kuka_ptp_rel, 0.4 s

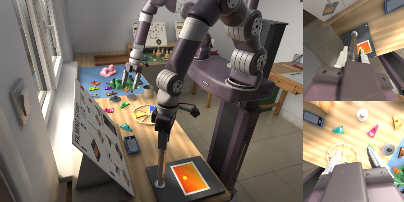R joints 19 31 25 108 81 16 -131, 443 -258 205, 28 19 -94, 54 -84 -1, 82. L joints 17 35 13 104 0 26 -52, 438 304 236, 2 1 -100, -57 -82 -2, 36. Torso joints 792. Base. Camera 651 796 688, -27 -83 -48, -96 29 4

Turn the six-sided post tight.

L: PTP_REL {A1 -0.10, A2 -0.23, A3 0.68, A4 -0.79, A5 -0.49, A6 0.68, A7 51.34}
